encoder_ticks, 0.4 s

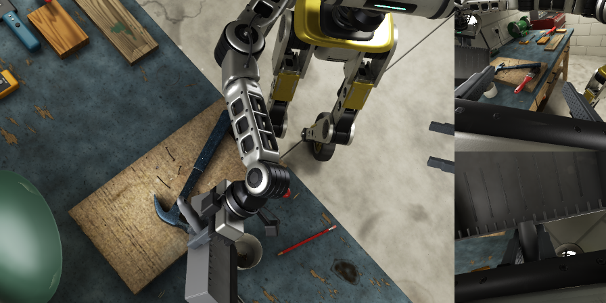R joints 105 29 -101 45 -115 84 -67, 667 -398 279, 36 -51 -78, 90 -1 43, 22. L joints 55 39 -31 92 -49 83 -79, 431 93 312, -23 -95 -21, -86 30 -40, 110. Torso joints 440. Camera 888 -465 1330, -36 11 -93, -6 99 14
3246,2376,900,2559,743,2998,1286,22,2676,2494,1691,3100,1486,2988,1147,110,440

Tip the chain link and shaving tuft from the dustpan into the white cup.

3248,2376,900,2560,743,3001,1287,0,2676,2495,1691,3101,1486,2987,1147,110,440
